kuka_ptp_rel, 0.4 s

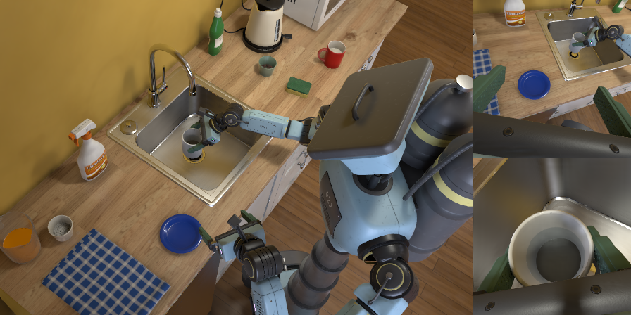R joints -13 26 27 90 -130 47 -31, 396 -532 171, 72 -3 -69, -3 -100 1, 78. L joints 57 33 -41 129 -104 74 7, 384 9 564, 25 -78 -57, -95 -30 -2, 110. Torso joints 471. Camera 562 558 1733, -17 -53 -83, -98 17 10

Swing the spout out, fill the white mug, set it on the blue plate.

R: PTP_REL {A1 -4.82, A2 1.26, A3 -0.91, A4 16.44, A5 0.08, A6 8.61, A7 5.09}
R: GRIP(68.5)
